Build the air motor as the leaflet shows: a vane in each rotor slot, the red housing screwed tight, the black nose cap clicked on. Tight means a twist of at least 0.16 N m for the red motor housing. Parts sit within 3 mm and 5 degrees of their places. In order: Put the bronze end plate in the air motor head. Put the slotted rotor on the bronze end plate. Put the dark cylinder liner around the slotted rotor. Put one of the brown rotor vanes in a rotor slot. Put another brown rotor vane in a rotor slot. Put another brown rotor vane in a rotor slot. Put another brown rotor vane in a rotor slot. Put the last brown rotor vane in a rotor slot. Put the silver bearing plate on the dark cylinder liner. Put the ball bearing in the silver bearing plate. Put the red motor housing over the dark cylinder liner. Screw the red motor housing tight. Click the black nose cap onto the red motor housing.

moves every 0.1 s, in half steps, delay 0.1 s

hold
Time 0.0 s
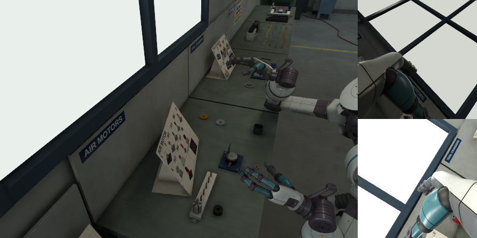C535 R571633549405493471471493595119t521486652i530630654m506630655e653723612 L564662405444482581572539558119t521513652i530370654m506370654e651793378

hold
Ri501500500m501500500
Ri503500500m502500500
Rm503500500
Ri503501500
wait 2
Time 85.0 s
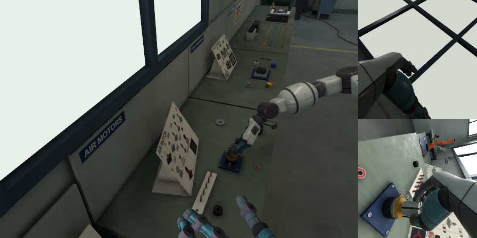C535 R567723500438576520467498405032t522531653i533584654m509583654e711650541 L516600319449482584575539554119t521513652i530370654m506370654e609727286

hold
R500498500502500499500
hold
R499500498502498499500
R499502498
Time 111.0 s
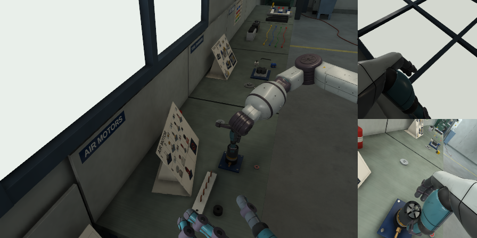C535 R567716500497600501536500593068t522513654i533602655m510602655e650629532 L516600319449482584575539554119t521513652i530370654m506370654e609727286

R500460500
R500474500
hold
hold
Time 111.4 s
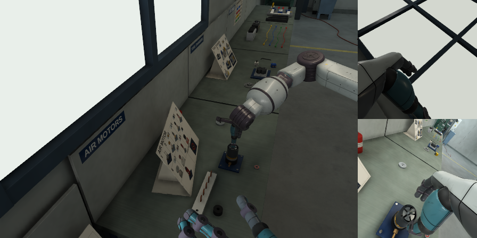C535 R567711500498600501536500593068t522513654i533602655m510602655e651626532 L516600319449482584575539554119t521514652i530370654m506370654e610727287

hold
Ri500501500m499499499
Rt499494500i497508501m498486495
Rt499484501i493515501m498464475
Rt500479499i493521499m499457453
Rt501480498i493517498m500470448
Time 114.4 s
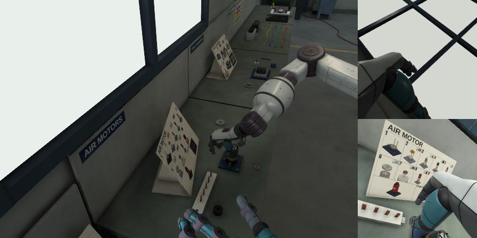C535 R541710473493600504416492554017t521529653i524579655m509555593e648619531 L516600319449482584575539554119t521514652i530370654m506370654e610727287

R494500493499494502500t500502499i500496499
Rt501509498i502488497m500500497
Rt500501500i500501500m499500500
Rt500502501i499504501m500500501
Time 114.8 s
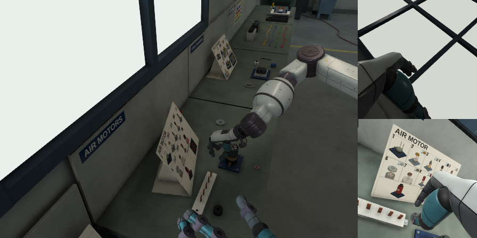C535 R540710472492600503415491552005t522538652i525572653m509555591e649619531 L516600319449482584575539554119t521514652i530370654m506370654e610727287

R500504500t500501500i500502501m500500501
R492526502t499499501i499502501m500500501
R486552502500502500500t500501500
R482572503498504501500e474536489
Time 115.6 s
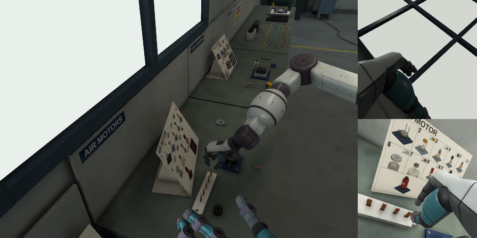C535 R536730473492600502416492554008t522538653i523578655m508555593e642630527 L516600319449482584575539554119t521513652i530370654m506370654e609727287

R500538500
R500530500
R500526500
R500514500
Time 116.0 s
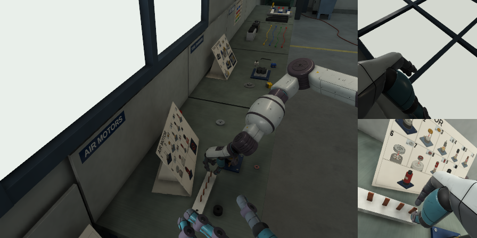C535 R536737473492600502416492554008t522538653i523578655m508555593e641634527 L516600319449482584575539554119t521514652i530370654m506370654e609727286

hold
hold
R499500498502500499500
R497502497
hold
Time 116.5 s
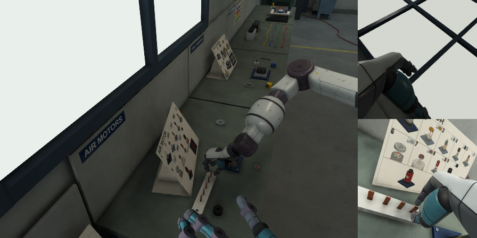C535 R536737472492600503416492554008t522538653i523578655m508555593e640634526 L516600319449482584575540554119t521514652i530370654m506370654e609727286

R498500501
R500498500501500502500
hold
hold
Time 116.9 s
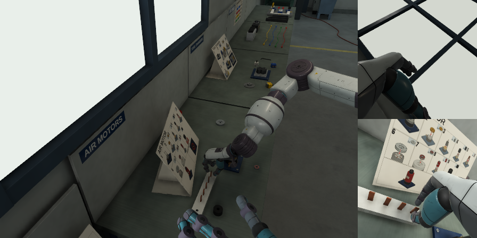C535 R535737472492600503416491554008t522538653i523578655m508555593e640635526 L516600319449482584575539554119t521514652i530370654m506370654e609727286

Rt500502500i500498500
Rt500505500i501495500
Rt500505500i501495500
Rt500505500i501494500
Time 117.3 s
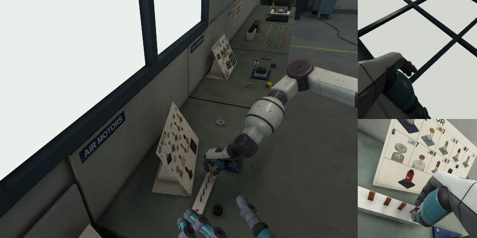C535 R535737472491600503416491554002t522542653i524574655m508555593e640635526 L516600319449482584575539554119t521513652i530370654m506370654e609727286

Rt499505500i500495500
Rt499505500i500495500
Rt500505500i501494500
Rt500505500
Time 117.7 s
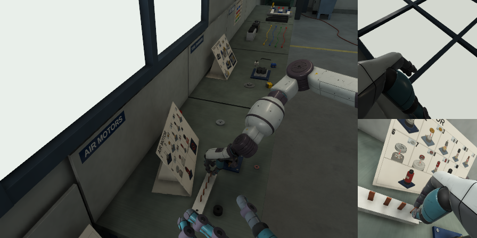C535 R535737472491600503416491554000t521547654i524569656m508555593e640635526 L516600319449482584575539554119t521514652i530370654m506370654e609727286

Rt500502499i500497499
Rt501505497i501494497m500500498
Rt501509496i501491496m500499496
Ri502491497
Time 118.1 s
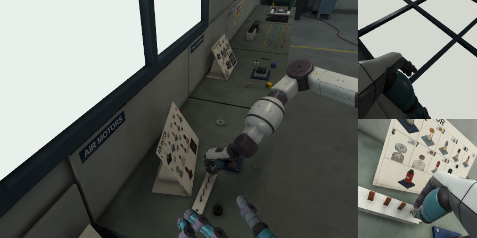C535 R535737472491600503416491554000t521548653i525567655m508555591e640635526 L516600319449482584575539554119t521514652i530370654m506370654e609727286

Rm500500496
Rm500500496
Rm500500496
Rm500500496
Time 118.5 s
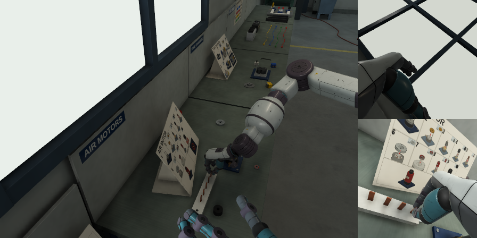C535 R535737472491600503416491554000t521548653i525567655m508554586e640635526 L516600319449482584575539554119t521513652i530370654m506370654e609727286

hold
Rt502509498m500500496
R500490500
R500480500m501500496
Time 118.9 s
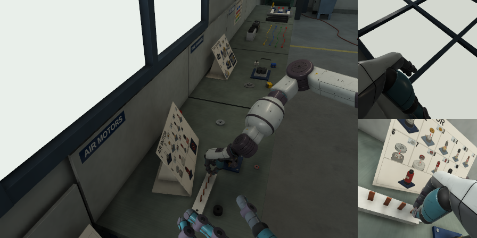C535 R535737472491600503416491554000t521548653i525567655m508554582e640635526 L516600319449482584575539554119t521514652i530370654m506370654e609727286

R501466502e503476503
R503460503m500501498e507470504
R512444511e525464513
R528432523e545460524
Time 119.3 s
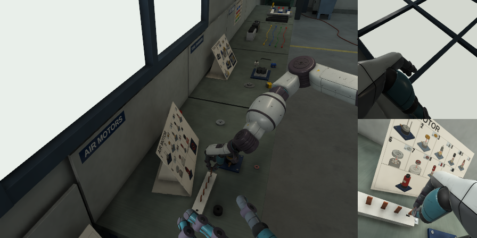C535 R536728473491600503416491554000t521548653i525567655m509555579e643629528 L516599319449482584575540554119t521513652i530370654m506370654e610727287

R548424542499498498500e571456535
R561418557e594454541
R570416567500498500500e610456540
R577426571e620466538
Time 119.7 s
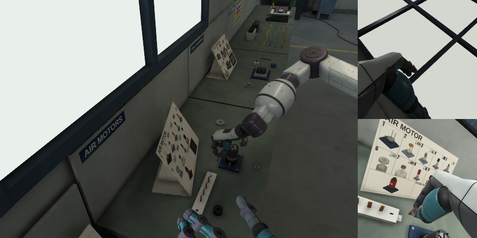C535 R548712484491600504416491553000t521548653i525567655m509555579e661620536 L516600319449482584575540553119t521514652i530370654m506370654e610727287

R580434574e627476533
R578444575499498498500e627486527
R572470568e614500518
R561500557e589510511
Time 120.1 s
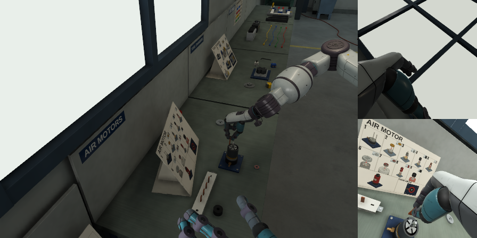C535 R563701499491600503415491552000t521548653i525567655m509555579e687617542 L516600319449482584575539553119t521514652i530370654m506370654e609727286

R535528533e545512505
R512548513
R498532501
R498514501
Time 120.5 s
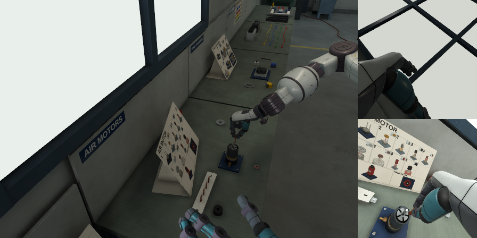C535 R568707504492600503415491552000t521548653i525567655m509555579e692620543 L516600319449482584575539554119t521514652i530370654m506370654e609727286

hold
R502500499
hold
R498504501
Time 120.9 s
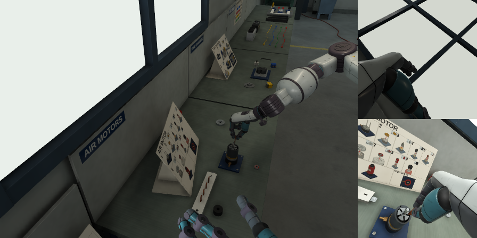C535 R568707504492600503415491552000t521548653i525567655m509555579e692620543 L517599319449482584575540554119t521514652i530370654m506370654e609727286

R496510501498498501500
R496510501
R499508502
R501506502
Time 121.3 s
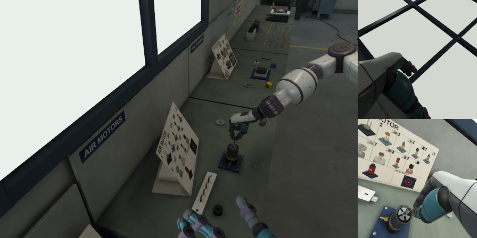C535 R567709504491600502415491552000t521548653i525567655m509555579e692621543 L516600319449482584575539554119t521513652i530370654m506370654e609727286

R500508500
R500508500
R500508500
R500506500
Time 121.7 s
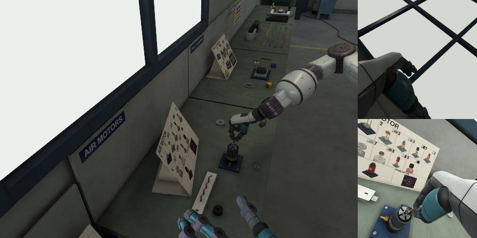C535 R567711504491600502415491552000t521548653i525567655m509555579e691621543 L516600319449482584575539554119t521514652i530370654m506370654e609727286

R500506500
R500508500
R500510500498500501500
R500500500500500500500
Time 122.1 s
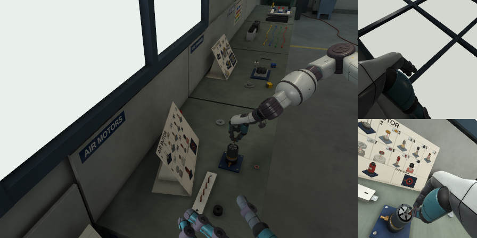C535 R567711504491600502415491552000t521549653i525567655m509555579e691622543 L516600319449482584575539554119t521514652i530370654m506370654e609727286

R501500502498500501500
hold
hold
hold
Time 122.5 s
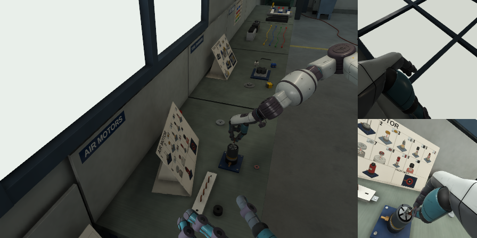C535 R567711504491600501415491552000t521549653i525567655m509555579e692622543 L516600319449482584575539554119t521514652i530370654m506370654e609727286

hold
R501494502498500501500
R501488504t503508497m500501500
R501484504
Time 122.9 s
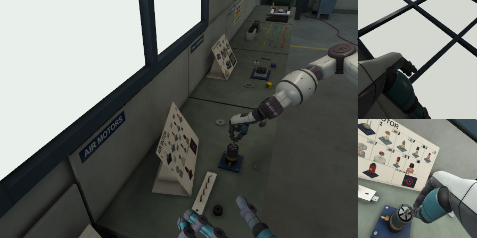C535 R567710504490600500415492552000t522548653i525567655m509555579e693622543 L516600319449482584575539554119t521514652i530370654m506370654e609727286

R501484504
hold
hold
hold
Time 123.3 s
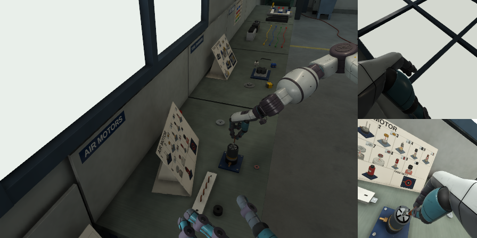C535 R568708505490600500415492552000t522548653i525567655m509556579e694621543 L516600319449482584575539554119t521514652i530370654m506370654e609727286

R500500500
R500500500
R498502499501500498500
R496506495503500497500
R496508495
R499508498
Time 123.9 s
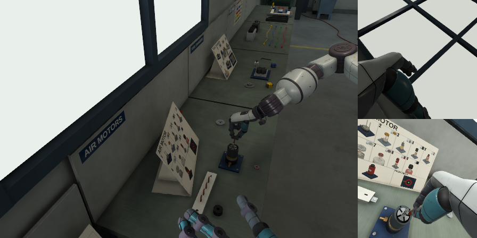C535 R567709504492600502415492551000t522548653i525567655m509556579e692621543 L516600319449482584575539554119t521514652i530370654m506370654e609727286

R500508500
R501508502
R500508500
R500506500
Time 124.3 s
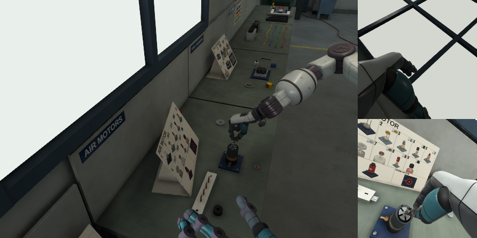C535 R567711504492600502415492552000t522548653i525567655m509556579e691622543 L516600319449482584575539554119t521514652i530370654m506370654e609727286

R500506500
R500506500
R500508500
R500512500498500501500
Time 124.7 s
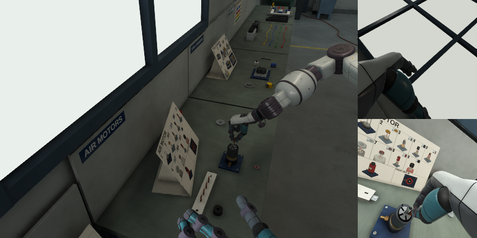C535 R567711504492600502415492551000t522548653i525567655m509556579e691622543 L516600319449482584575539554119t521514652i530370654m506370654e609727286

R500500500500500500500
R501500502500500500500
hold
hold
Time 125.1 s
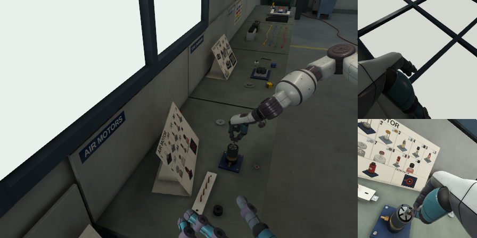C535 R567711504491600502415492552000t522548653i525567655m509556579e692623543 L516600319449482584575539554119t521514652i530370654m506370654e609727286

hold
hold
R502494501498500499500
R503488503
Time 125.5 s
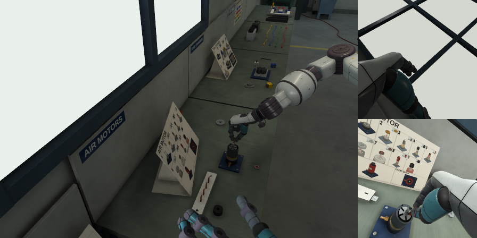C535 R567711504491600502415492551000t522548653i525567655m509556579e692623543 L516600319449482584575539554119t521514652i530370654m506370654e609727286

R501484504498500501500t502507498i501490496
R501486504
R501490502
hold
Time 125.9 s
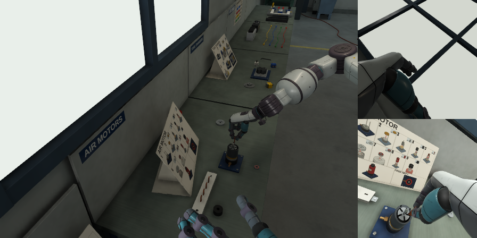C535 R568709505491600500415493552000t522548653i525567655m509556579e694622543 L516600319449482584575540554119t521514652i530370654m506370654e609727286

hold
hold
R498502499502500499500
R495504497504500499500
R494506495504500499500
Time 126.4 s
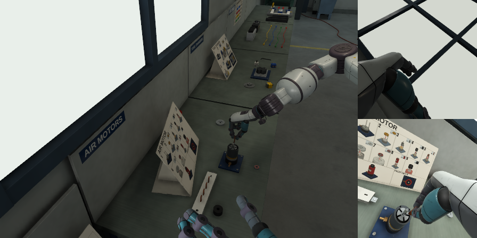C535 R567708505492600501415492552000t522548653i525567655m509556579e692622543 L516600319449482584575539554119t521514652i530370654m506370654e609727286

R495508497
R498508501
R500508500
R502508499
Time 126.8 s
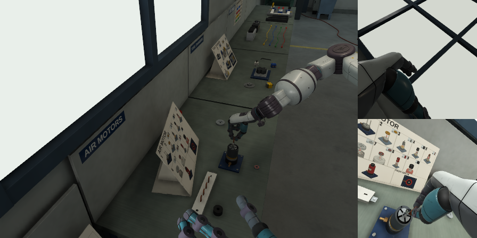C535 R566710505492600502415492551000t522548653i525567655m509556579e691622543 L516600319449482584575539554119t521514652i530370654m506370654e609727286

R500508500
R500506500
R500506500
R500508500
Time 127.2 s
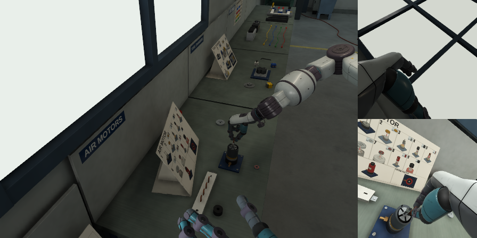C535 R567711505492600502415492552000t522548653i525567655m509556579e691623543 L516600319449482584575539554119t521514652i530370654m506370654e609727286

R500510500498500501500
R500500500500500500500
hold
hold
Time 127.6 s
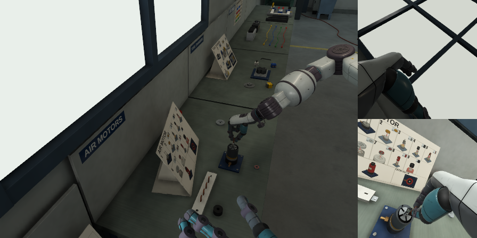C535 R567711504492600502415492552000t522548653i525567655m509556579e691623543 L516600319449482584575539554119t521514652i530370654m506370654e609727286

hold
hold
hold
R501494502
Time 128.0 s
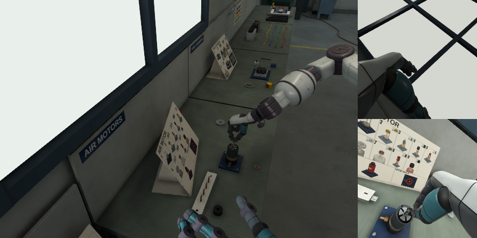C535 R567711504492600502415492551000t522548653i525567655m509556579e691623543 L516600319449482584575539554119t521514652i530370654m506370654e609727286

R501488504
R501484504
R502486501
R502490501
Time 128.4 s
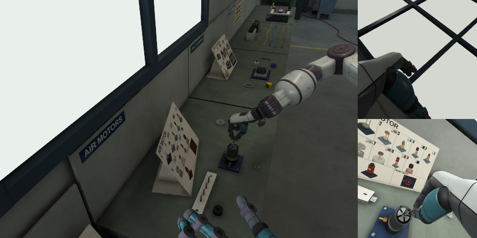C535 R567709505492600502415492551000t522548653i525567655m509556579e692623543 L516600319449482584575540554119t521514652i530370654m506370654e609727286

R501496502t501508498i501491497
hold
hold
hold
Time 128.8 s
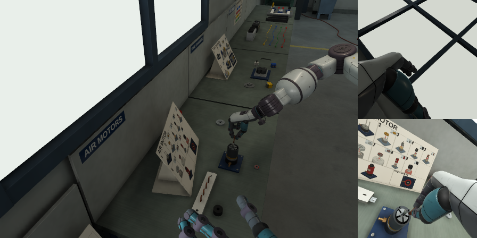C535 R567708505492600502415492551000t522548653i525567655m509556579e693622543 L516600319449482584575539554119t521514652i530370654m506370654e609727286

R501504496499498498500
R500508494499498496500
R501510496
R499508498
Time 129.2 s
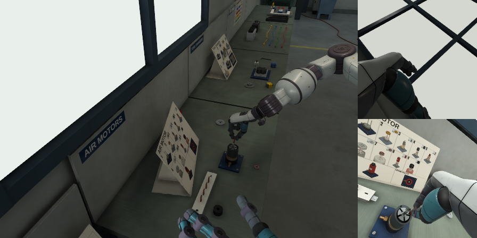C535 R567709504493600502414493551000t522548653i525567655m509556579e692623543 L516600319449482584575539554119t521514652i530370654m506370654e609727286

R500508500
R500508500
R502506499
R500506500
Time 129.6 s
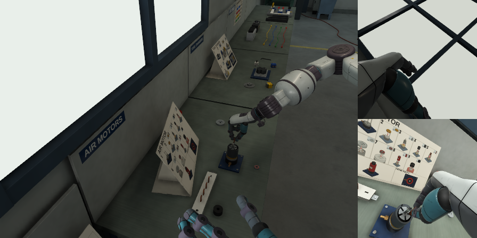C535 R567711504493600502414494551000t522548653i525567655m509556579e691623543 L516600319449482584575539554119t521514652i530370654m506370654e609727286

R500506500
R500506500
R500508500498500501500
R500510500496500501500
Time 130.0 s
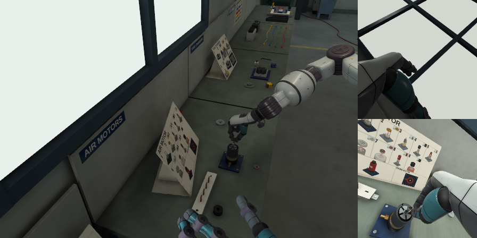C535 R567712504493600501414494551000t522548653i525567655m509556579e691624543 L516600319449482584575539554119t521514652i530370654m506370654e609727286

R500512500496500501500
R500512500496500501500
R501512502496500501500
R501512502496500501500
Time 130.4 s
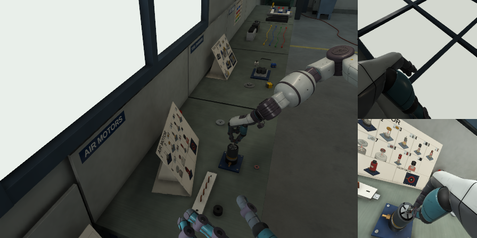C535 R567715504493600499414494551000t522548653i525567655m509556579e692625543 L516600319449482584575539554119t521514652i530370654m506370654e609727286

R501512502496500501500
R500512500497500503500e500498500
R498510501e500498500
R498508501498500501500
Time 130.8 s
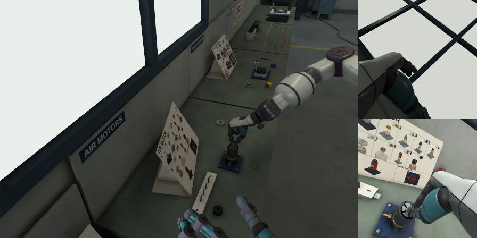C535 R567717504491600496414494551000t522548653i525567655m509556579e692625543 L516600319449482584575539554119t521514652i530370654m506370654e609727286

hold
hold
hold
Rt501508498
Rt500504499i500496499
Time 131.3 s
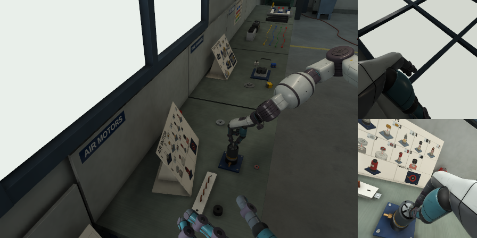C535 R567718505492600496414495551000t522548653i525567655m509556579e692625543 L516600319449482584575539554119t521514652i530370654m506370654e609727287

Rt501500500i500501500
Rt500499500
hold
Rt500499500i500501500
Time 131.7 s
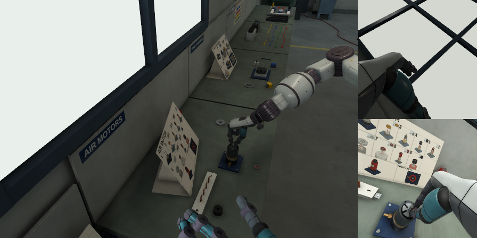C535 R567718504492600496414495551000t521546653i525569655m509556579e692625543 L516600319449482584575539554119t521514652i530370654m506370654e609727287

Rt501498500
Rt500495500i499506500m500500501
Rm500498505
Rm500496507
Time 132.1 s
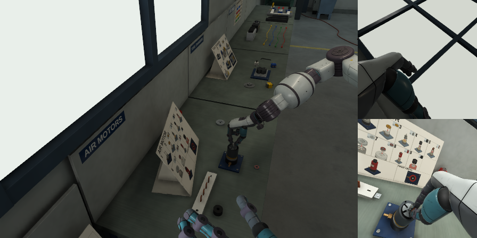C535 R567718504492600496414495551000t522543653i524571655m509556579e692625543 L516600319449482584575539554119t521514652i530370654m506370654e609727287

Rt500499500i499504501m500499506
Ri499504501m500500504
Ri499505501m500500503
Rm500500503
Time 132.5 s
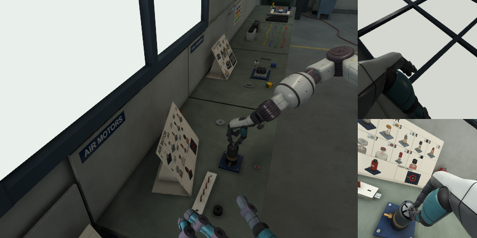C535 R567718504492600496414495551001t521541653i524572654m509554587e692625543 L516600319449482584575539554119t521514652i530370654m506370654e609727287

Ri499506501m500500503
Rm500500503
R498492501t500497500i499510501m500500503
R498478501i499511501m500501503
R499468502t500497500i499510501
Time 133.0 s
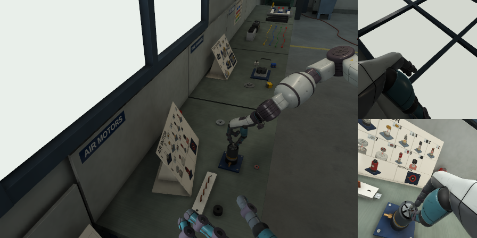C535 R567716504492600496414495551007t521539653i523581655m509554592e692625543 L516600319449482584575539554119t521514652i530370654m506370654e609727287

R500464500i500499500
R498462494i500496500
R492462488
R473472471502502499500i500498500e457482496
